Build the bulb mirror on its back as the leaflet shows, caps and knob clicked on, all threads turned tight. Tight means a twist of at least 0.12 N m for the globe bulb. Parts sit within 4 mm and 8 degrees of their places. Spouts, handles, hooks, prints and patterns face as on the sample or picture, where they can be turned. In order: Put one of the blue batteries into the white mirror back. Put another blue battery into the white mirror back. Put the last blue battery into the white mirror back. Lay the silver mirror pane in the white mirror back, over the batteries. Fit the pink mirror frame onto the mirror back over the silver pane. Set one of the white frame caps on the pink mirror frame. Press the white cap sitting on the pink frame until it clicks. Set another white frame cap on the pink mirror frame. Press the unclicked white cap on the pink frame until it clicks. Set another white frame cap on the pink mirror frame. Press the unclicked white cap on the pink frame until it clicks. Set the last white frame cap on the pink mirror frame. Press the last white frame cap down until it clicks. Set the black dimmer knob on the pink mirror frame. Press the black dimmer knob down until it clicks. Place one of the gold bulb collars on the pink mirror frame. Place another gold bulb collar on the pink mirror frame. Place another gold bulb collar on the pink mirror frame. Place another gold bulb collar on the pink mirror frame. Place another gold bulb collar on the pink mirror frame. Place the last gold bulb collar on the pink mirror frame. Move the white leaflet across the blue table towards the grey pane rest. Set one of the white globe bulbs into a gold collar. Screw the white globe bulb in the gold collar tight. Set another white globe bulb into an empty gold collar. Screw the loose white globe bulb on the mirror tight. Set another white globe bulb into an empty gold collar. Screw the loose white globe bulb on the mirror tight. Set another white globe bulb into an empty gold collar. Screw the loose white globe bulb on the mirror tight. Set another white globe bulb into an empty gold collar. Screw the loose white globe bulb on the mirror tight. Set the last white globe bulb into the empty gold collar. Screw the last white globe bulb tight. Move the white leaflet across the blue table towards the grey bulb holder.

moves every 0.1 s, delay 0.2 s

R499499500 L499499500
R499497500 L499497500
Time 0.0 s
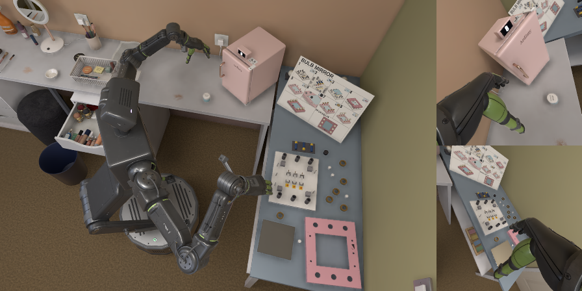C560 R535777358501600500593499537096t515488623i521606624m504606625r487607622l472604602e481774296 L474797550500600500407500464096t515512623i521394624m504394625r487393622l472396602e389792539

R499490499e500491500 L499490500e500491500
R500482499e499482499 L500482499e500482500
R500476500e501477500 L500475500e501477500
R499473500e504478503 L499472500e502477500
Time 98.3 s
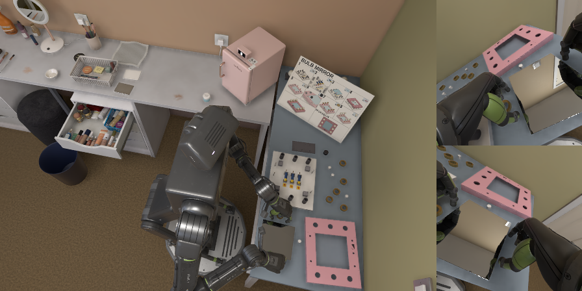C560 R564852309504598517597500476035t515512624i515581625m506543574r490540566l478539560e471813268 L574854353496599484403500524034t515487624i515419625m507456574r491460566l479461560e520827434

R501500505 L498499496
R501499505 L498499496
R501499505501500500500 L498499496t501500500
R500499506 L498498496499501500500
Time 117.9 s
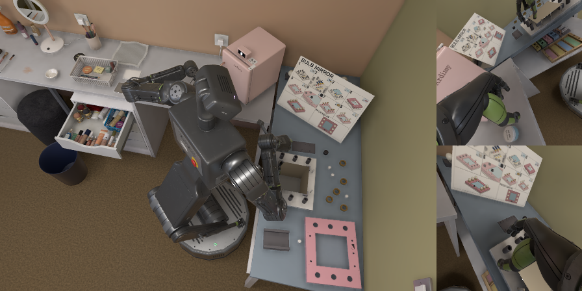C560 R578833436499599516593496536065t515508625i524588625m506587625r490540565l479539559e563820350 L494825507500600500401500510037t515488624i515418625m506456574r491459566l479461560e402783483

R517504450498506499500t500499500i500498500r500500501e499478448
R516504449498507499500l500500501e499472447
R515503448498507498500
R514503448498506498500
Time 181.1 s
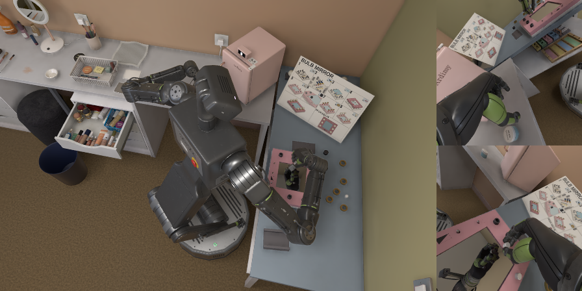C560 R596838419500600504481496598007t515536624i524558625m506558625r490543556l478542551e581795323 L494825507500600500401500510037t515488624i515418625m506456574r491459566l479461560e402783483

R459501508500498500500
R467505506500498500500
R482509503
R494511500500499501500
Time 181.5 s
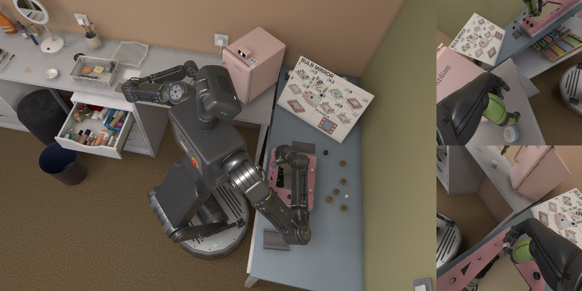C560 R576839423500600503477497597007t515536624i524558625m506558625r490543556l478542551e578799324 L494825507500600500401500510037t515488624i515418625m506456574r491459566l479461560e402783483

R500507500
R501503500
hold
hold
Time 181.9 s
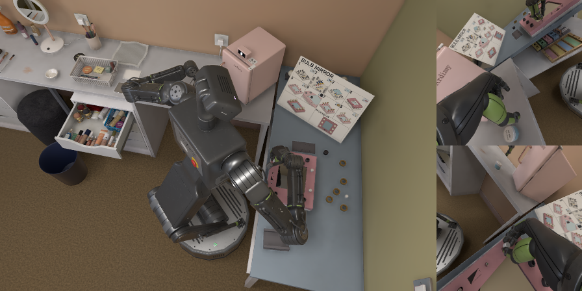C560 R573842423499600503476497597007t515536624i524558625m506558625r490543556l478542551e576801324 L494825507500600500401500510037t515488624i515418625m506456574r491459566l479461560e402783483

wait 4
R501500499
hold
hold
hold
R501502499501500499500
R501504497501500498500
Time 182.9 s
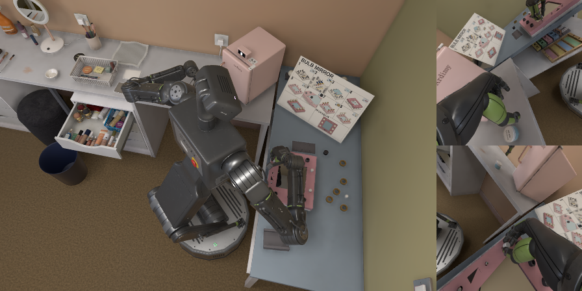C560 R574843423499600503476497597007t515536624i524558625m506558625r490543556l478542551e576801324 L494825507500600500401500510037t515488624i515418625m506456574r491459566l479461560e402783483

R501506497
R501507499
R500507500
R500506500
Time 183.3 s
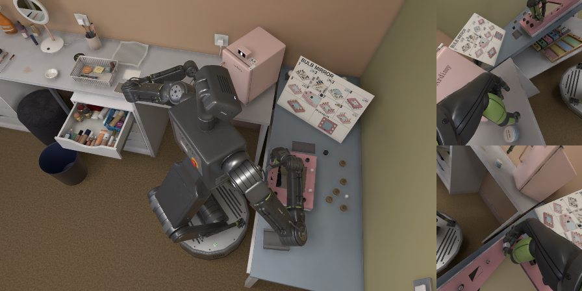C560 R574845422501600504476496597007t515536624i524558625m506558624r490543556l478542551e575801323 L494825507500600500401500510037t515488624i515418625m506456574r491459566l479461560e402783483

hold
R501501499
hold
hold
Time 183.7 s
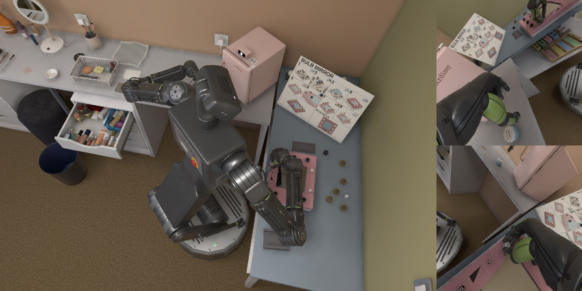C560 R574846422501600504476496597006t514536624i524558625m506558624r490543556l478542551e574802323 L494825507500600500401500510037t515488624i515418625m506456574r491459566l479461560e402783483

R501500500
hold
hold
hold
hold
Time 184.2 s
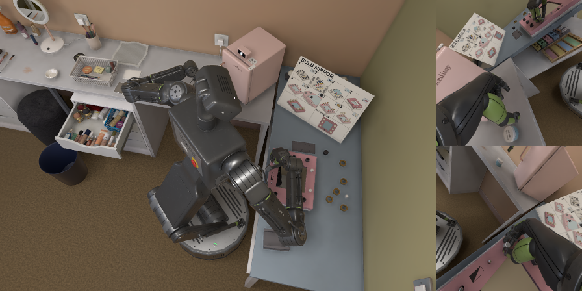C560 R574846422501600504476496597006t514536624i524558625m506558624r490543556l478542551e574802323 L494825507500600500401500510037t515488624i515418625m506456574r491459566l479461560e402783483

hold
Rt502512496m500494497
hold
Rt501509498i499495499m500496499
Rt500503500i500499500m500499500
Rt500499500i500501500m500502500
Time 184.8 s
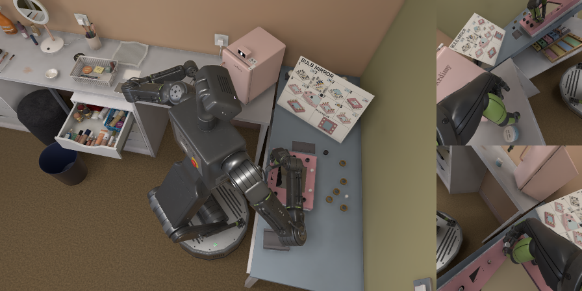C560 R574846422501600504476496597006t515536624i524558625m506557624r490543556l478542551e574802323 L494825507500600500401500510037t515488624i515418625m506456574r491459566l479461560e402783483

Rt500497500i500503500m500503500
Rt500494500i500505500m500505500
Rt500493500i500506500m500506501r500499502l500499501
Rt500492500m500504500r500498506l501498505
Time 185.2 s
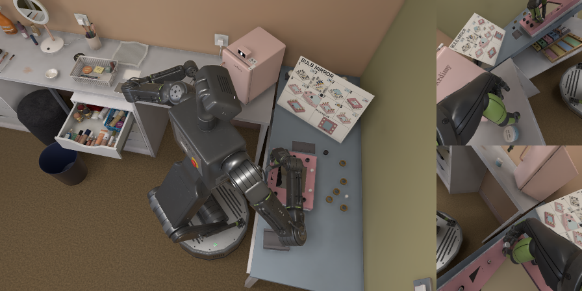C560 R574846422501600504476496597011t515535624i524560625m506560625r490543556l478542551e575802323 L494825507500600500401500510037t515488624i515418625m506456574r491459566l479461560e402783483

Rt500493500m500502500r500498505l500498504
R500499499t500494500r500497504l501498506
R500495499r500498503
R501491498500500501500t500499500i499500500r500499503l501500504
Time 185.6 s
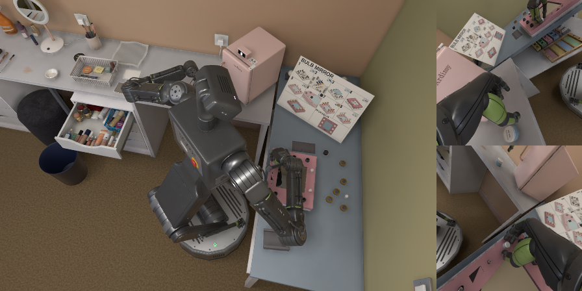C560 R574846422501600504476496597023t515528624i524565625m506565625r490541561l478540555e575802323 L494825507500600500401500510037t515488624i515418625m506456574r491459566l479461560e402783483

R505490495t500502500l500500502
R508492493r500501502
R508498492t500502500
R507502493499500501500
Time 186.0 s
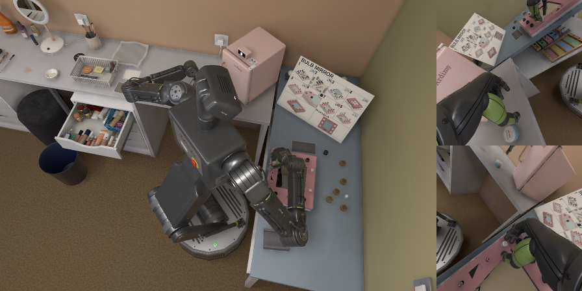C560 R575843421500600504476496597024t515526624i523566625m506565625r490539564l479539559e575800322 L494825507500600500401500510037t515488624i515418625m506456574r491459566l479461560e402783483

R504505495
R502505498r500500501
R501505498t500501501
hold
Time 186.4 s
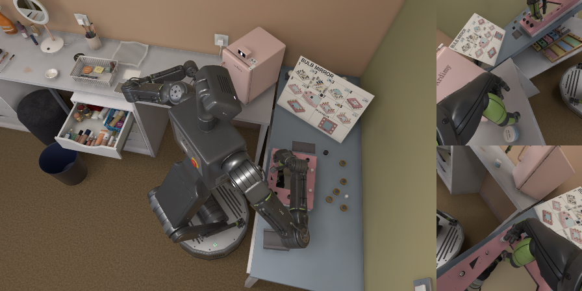C560 R577844419499600504476496597023t515528624i523566625m506565625r490540565l478539559e576798320 L494825506500600500401500510037t515488624i515418625m506456574r491459566l479461560e402783483

hold
Ri501500501
R501505498
R501508497498500500500
R500511496497500500500i500500501
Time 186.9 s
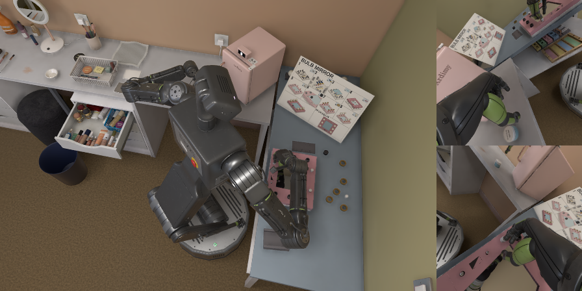C560 R577843419499600504476496597022t515528625i524565625m506565625r490540566l478539559e576798320 L494825507500600500401500510037t515488624i515418625m506456574r491459566l479461560e402783483

R500514495
R501517494496499500500
R501520492495499501500
R501521492
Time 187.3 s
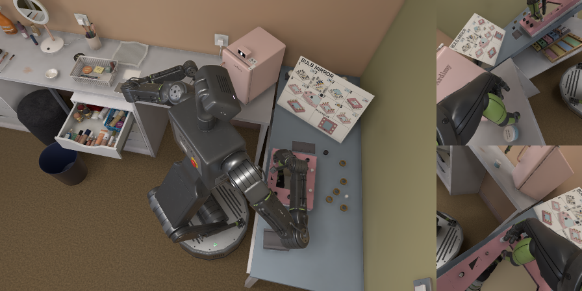C560 R577844419499600505476495597021t515528625i524564625m506565625r490540566l478539559e576798320 L494825507500600500401500510037t515488624i515418625m506456574r491459566l479461560e402783483

R501521492494500500500i500501501
hold
hold
R501514494496500499500i500502502
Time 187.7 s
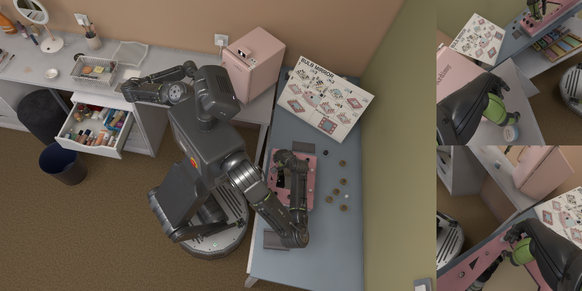C560 R577844419497600504476495597022t515528625i524565625m506565625r490540566l478539559e576798320 L494825506500600500401500510037t515488624i515418625m506456574r491459566l479461560e402783483

R501507496498500499500
R501494498499501499500
R504482499499504500500
R517479495500513500500i500499499
R532486486500522499500
